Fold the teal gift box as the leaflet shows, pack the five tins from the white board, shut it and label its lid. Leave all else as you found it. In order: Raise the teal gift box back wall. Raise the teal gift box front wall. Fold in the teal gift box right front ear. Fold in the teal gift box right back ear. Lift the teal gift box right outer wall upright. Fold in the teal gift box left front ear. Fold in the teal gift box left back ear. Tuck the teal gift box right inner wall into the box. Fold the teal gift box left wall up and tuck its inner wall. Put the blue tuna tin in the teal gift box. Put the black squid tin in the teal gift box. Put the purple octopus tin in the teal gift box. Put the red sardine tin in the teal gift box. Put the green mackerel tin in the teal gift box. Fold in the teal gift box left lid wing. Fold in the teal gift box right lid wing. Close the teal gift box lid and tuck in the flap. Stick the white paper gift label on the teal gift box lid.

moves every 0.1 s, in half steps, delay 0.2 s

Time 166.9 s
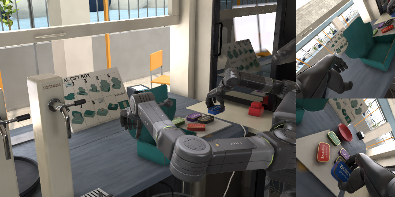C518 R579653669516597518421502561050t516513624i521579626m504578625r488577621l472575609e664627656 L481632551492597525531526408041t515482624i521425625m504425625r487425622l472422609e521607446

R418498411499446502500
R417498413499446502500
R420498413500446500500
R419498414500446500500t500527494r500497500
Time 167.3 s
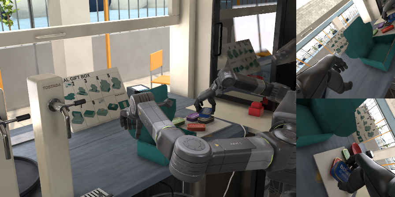C518 R562653652509597523404502528050t516513624i521579626m504578625r488577621l472575609e650631656 L481632551492597525531526408041t515482624i521425625m504425625r487425622l472422609e521607446

R419498414500446500500e419506489
R419498414499446502500
R420498413499448502500
R420498413499446502500
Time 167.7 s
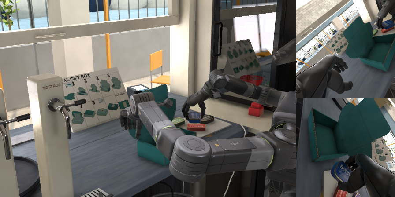C518 R545653635501597524400503492050t515514624i521579626m504579625r488578622l472575609e634633654 L481632551492597525531526409041t515482624i521425625m504425625r487425622l472422609e521607446

R420498415500446503500
R419498417500446503500
R419496417500448500500
R419496414500446500500
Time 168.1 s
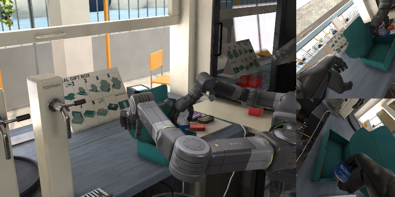C518 R528653618491597523410502456050t515514624i521579626m504579625r488578622l472575609e617634648 L481632551492597525531526409041t515482624i521425625m504425625r487425622l472422609e521607446

R423502419499448502500
R438516435499458502500
R455528453499468502500
R479524475
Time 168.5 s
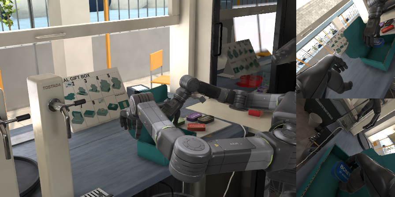C518 R512654602484597518431502428050t515514624i521579626m504579625r488578622l472575609e600634637 L480632551492597525531526409041t515482624i521425625m504425625r487425622l472422609e521607446

R496510492500494503500
hold
hold
hold
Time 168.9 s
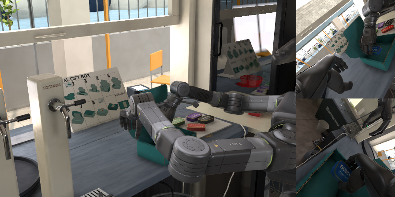C518 R507658597482597516439502421050t515514624i521579626m504579625r488578622l472575609e597635634 L480632551492597525531526409041t515482624i521425625m504425625r487425622l472422609e521607446

hold
hold
hold
hold
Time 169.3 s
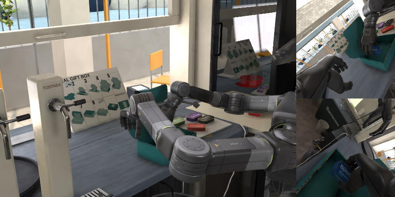C518 R507658597482597516439502421050t515514624i521579626m504579625r488578622l472575609e597635634 L480632551492597525531526409041t515482624i521425625m504425625r487425622l472422609e521607446

R506524502
R506550502
R504570501e513532499
R502566501e511528498
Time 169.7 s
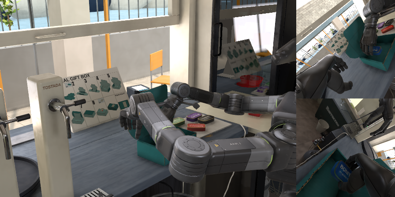C518 R508663597482597516439502421050t515514624i521579626m504579625r488578622l472575609e599638634 L481632551492597525531526409041t515482624i521425625m504425625r487425622l472422609e521607446

R503560502
R504548501
R504532501t500526495m500491497
R504520501
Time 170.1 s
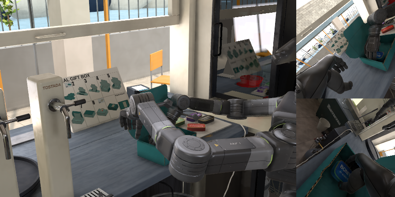C518 R508675597482597516439502421050t515514624i521579626m504579625r488578622l472575609e601643634 L480632551492597525531526409041t515482624i521425625m504425625r487425622l472422609e521607446

hold
hold
hold
R502500501t500520497i500488498m500493499
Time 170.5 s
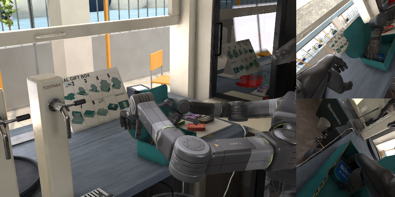C518 R508678597482597516439501421052t515512625i521579626m504579625r487578622l472575609e601645634 L481632551492597525531526409041t515482624i521425625m504425625r487425622l472422609e521606446

Rt500507500i500496500m500498500r500499500
Rt500499500i500501500m500501500r500501500l500501500
Rt500499500i500502500m500502500r500502500l500502500
Rt500499500i500502500m500502500r500503500l500503500
Rt500498500i500502500m500503500r500503500l500503500
Rt500495500i500506500m500506500r500507500l500507500
Ri500508500m500509500r500507500l501509500
Rt500497500i500508500m500509500
Ri500506500
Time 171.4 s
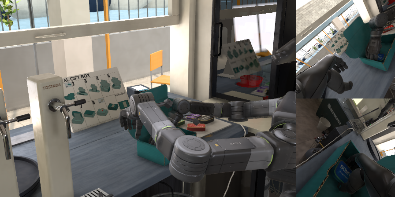C518 R508678597482597516439501421060t515508625i521584626m504583625r487584622l472581609e601645634 L481632551492597525531526409041t515482624i521425625m504425625r487425622l472422609e521607446

Rm501504500
Rt500501500i500502499m501502500l500501500
Ri500500499m501501500
Rm500499500
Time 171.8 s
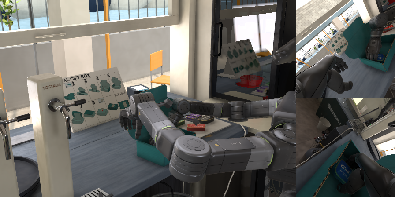C518 R508678597482597516439501421069t515507624i521591625m504591625r487587622l473587609e601645634 L481632551492597525531526409041t515482624i521425625m504425625r487425622l472422609e521607446

Ri500496500l500501500
Rm500498500l500502500
R503478500t500499500i500498501r500501500l500501500
R503442500m500498500l500501500
R503412500
R504402501
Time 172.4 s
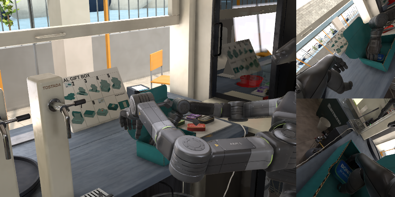C518 R508676597482597516439502421066t515507624i521588625m504589625r487587622l473589609e600643634 L480632551492597525531526409041t515482624i521425625m504425625r487425622l472422609e521607446

R513408509500508500500
R527418524500520500500
R548442547500534500500
R565470564500548500500e562486550
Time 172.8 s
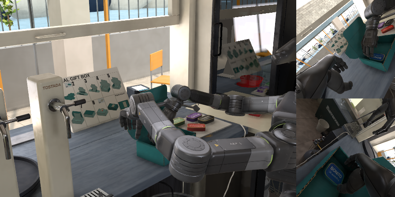C518 R509658598482597517437502423066t515506624i521588626m504588625r487588622l473590609e600635636 L480632550492597525531526409041t515482624i521425625m504425625r487425622l472422609e521606446

R578490576498558499500
R581498579498562499500
R580498580500562500500
R579500579501562498500
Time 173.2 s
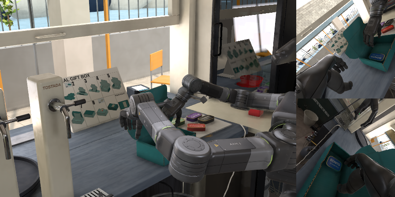C518 R521652611489597521415501448066t515506624i521588626m504588625r487588622l473590609e614633646 L481632551492597525531526409041t515482624i521425625m504425625r487425622l472422609e521607446

R577498581500562500500
R577500581498560499500
R576498587500558500500
R569498592501554498500
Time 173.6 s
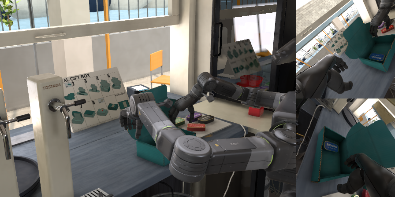C518 R537652627498597524401501487066t515506624i521588626m504588625r487588622l473590609e628633652 L481632551492597525531526409041t515482624i521425625m504425625r487425622l472422609e521607446

R563498597501548498500
R556500600498542499500e561486512
R554500603500538500500
R553500605501536498500
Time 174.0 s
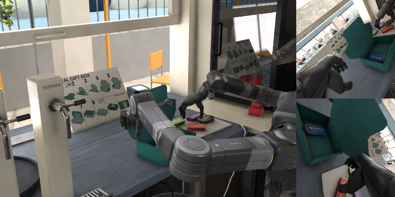C518 R550652645507597523403501523066t515506624i521588626m504588625r487588622l473590609e641632655 L481632551492597525531526409041t515482624i521425625m504425625r487425622l472422609e521607446

R551498604501536498500
R553498605500538500500
R553500605500538500500
R551500604500536500500
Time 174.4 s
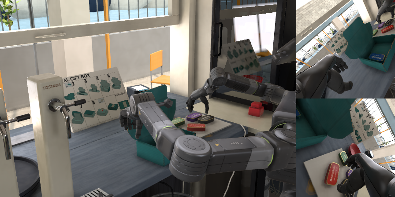C518 R560653666513597520412502547066t515506624i521588626m504588625r487588622l473590609e650630656 L481632551492597525531526409041t515482624i521425625m504425625r487425622l472422609e521607446

R546510597503534500500
R542528582503528500500
R529550555503520500500
R516566529500510500500e517510497
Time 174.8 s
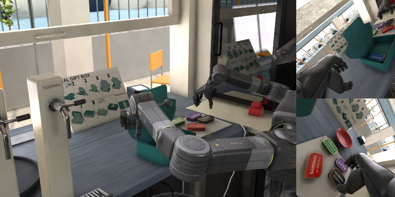C518 R569654686517597517425502567066t515506624i521588626m504588625r487588622l473590609e655629656 L481632551492597525531526409041t515482624i521425625m504425625r487425622l472422609e521607446

R505560506
R502534497
R501508496502500501500
hold
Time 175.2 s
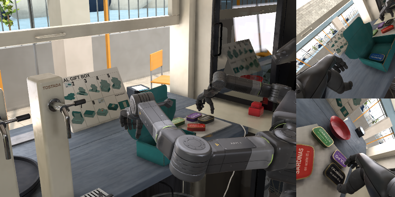C518 R572666692519597515430502571066t515506624i521588626m504588625r487588622l473590609e658631656 L481632551492597525531526408041t515482624i521425625m504425625r487425622l472422609e521607446

hold
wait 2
R500496497
hold
hold
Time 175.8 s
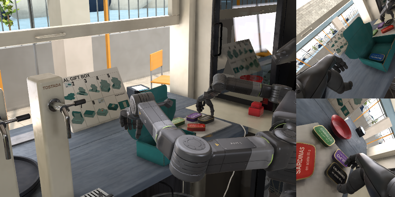C518 R572666692518597516430502571066t515506624i521588626m504588625r487588622l473590609e658631656 L481632551492597525531526408041t515482624i521425625m504425625r487425622l472422609e521607446

hold
R507514497500498500500
R514528498
R514534498
R508526499
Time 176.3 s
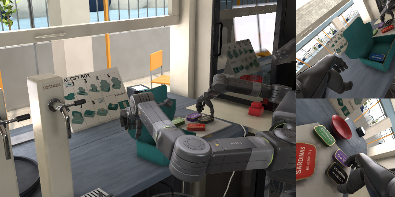C518 R573669691518597516429502571066t515506624i521588626m504588625r487588622l473590609e659632656 L481632551492597525531526408041t515482624i521425625m504425625r487425622l472422609e521607446

R502520497
R501516498
R501516498
R501514498
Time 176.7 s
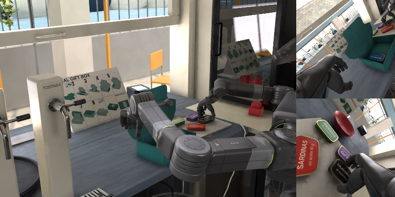C518 R574674692518597516429502571066t515506624i521587626m504588625r487588622l473590609e661633655 L481632551492597525531526408041t515482624i521425625m504425625r487425622l472422609e521607446

R501510498
R501506498
hold
Rm500503501
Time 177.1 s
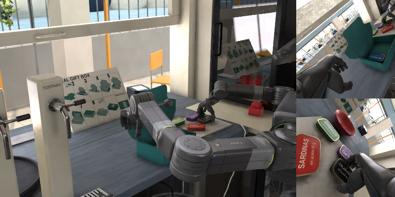C518 R574675691518597516429501571065t515506624i521587626m504586625r487588622l473590609e661633655 L481632551492597525531526409041t515482624i521425625m504425625r487425622l472422609e521607446

hold
Rt500502500i500499500m500499501r500498500l500499500
R499502502t500507500i500494500m500492500r500493500l500493500
R496502505t500512500i500490500m500488500r500488500l500489500
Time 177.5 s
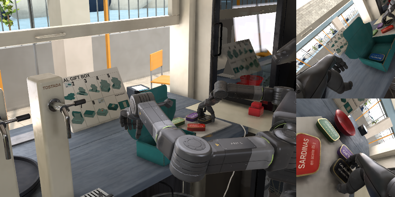C518 R574676691518597516429501571065t515507624i521587626m504586626r487588622l473589609e661633655 L481632551492597525531526409041t515482624i521425625m504425625r487425622l472422609e521607446

R496502505t500511500i500490500m500488500r500488500l500489500
R499502502t500501500i500489500m501501500r500489500l500490500
Rt501508499i500498499m501499499r500497500l500498500
Rt501519497i500495498m501497498
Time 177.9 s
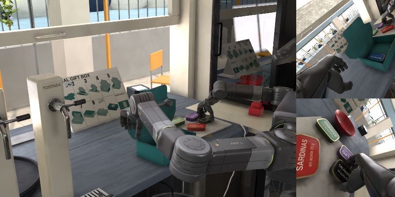C518 R573676692518597516429501571052t515511625i521579626m503578626r487575622l473576609e660634655 L481632551492597525531526409041t515482624i521425625m504425625r487425622l472422609e521607446

Rt502530494i500491498m500494498r500501499l500502500
Rt501528495i500489499r500497499
Rt501528495i500486499m500491499l500498500
Rt501526495i500485498r501496499
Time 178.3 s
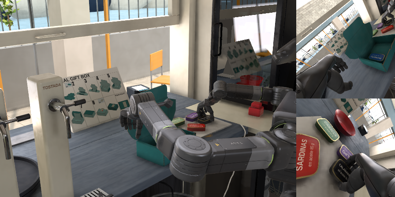C518 R573676692518597516429501571050t516514624i521580626m504578625r487576622l473576609e660634655 L481632551492597525531526409041t515482624i521425625m504425625r487425622l472422609e521607446

Rt501527495m501490498
R501484498
R501450498
R501416498500498500500
R501396496
R492402480500490500500
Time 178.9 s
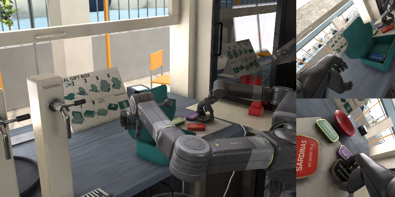C518 R573671693518597516429502571050t516513624i521579625m504578625r488576621l473575609e659632656 L481632551492597525531526408041t515482624i521425625m504425625r487425622l472422609e521607446

R479422450500476500500
R465448423500460500500
R456474404500448500500e489494502
R450490395500444500500e484500501
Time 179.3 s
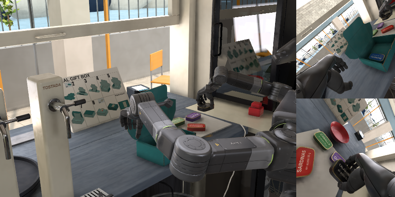C518 R571654687516597518422502563050t516513624i521579625m504578625r488575621l473575609e657629656 L481632551492597525531526409041t515482624i521425625m504425625r487425622l472422609e521607446

R450498392500442500500e480504500
R450498392500442500500e473508500
R451498393500442500500e464510499
R451498393500442500500e457508498
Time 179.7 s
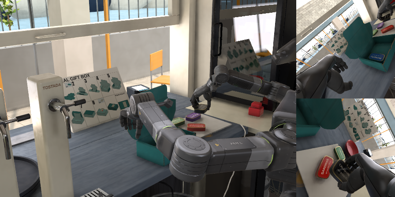C518 R560652667509597523404502529050t516513624i521579625m504578625r488575621l473575609e653629656 L481632551492597525531526409041t515482624i521425625m504425625r487425622l472422609e521607446

R451496393497444500500
R447498395497442500500
R442498399500440500500
R435498406500438500500t500527495r500498500
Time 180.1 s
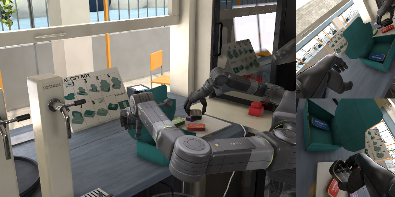C518 R550652646500597524400502490050t516513624i521579625m504578625r488575621l473575609e644631656 L481632551492597525531526408041t515482624i521425625m504425625r487425622l472422609e521607446

R429498414500440500500
R423500419499438502500
R419500424499436502500
R425508433499442502500
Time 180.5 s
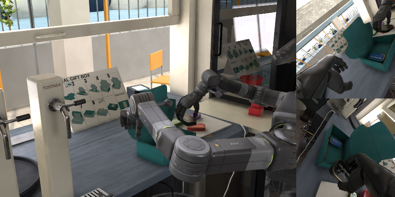C518 R536652628490597522413503451050t516513624i521579625m504578625r488576621l473575609e627633652 L481632551492597525531526409041t515482624i521425625m504425625r487425622l472422609e521607446

R441522448500456500500
R463530466500472500500
R485520484499486502500
hold
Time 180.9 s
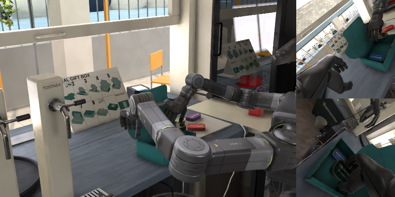C518 R522656615483597517436502423050t515513624i521579625m504578625r488576621l473575609e613635645 L480632551492597525531526409041t515482624i521425625m504425625r487425622l472422609e521607446

hold
hold
hold
R503498500
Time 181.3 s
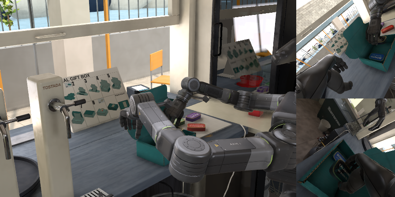C518 R521657614482597516439501421050t515513624i521579625m504578625r488576621l473575609e612636645 L481632551492597525531526409041t515482624i521425625m504425625r487425622l472422609e521607446

R503510500
R504534501
R504558501
R506570499
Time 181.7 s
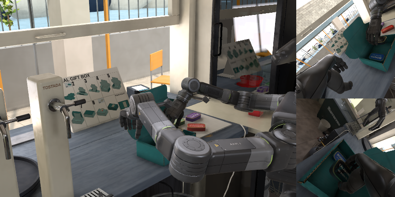C518 R521660614482597516439501421050t515513624i521579625m504578625r488576621l473575609e613637645 L480632551492597525531526409041t515482624i521425625m504425625r487425622l472422609e521607446

R506564499e513522499
R504554501e511520498
R503540502
R503528500
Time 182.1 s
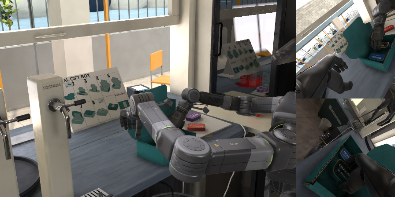C518 R521673614482597516439501421050t515513624i521579625m504578625r488576621l473575609e616643645 L481632551492597525531526409041t515482624i521425625m504425625r487425622l472422609e521607446

R503516500
hold
hold
R503502500501500498500
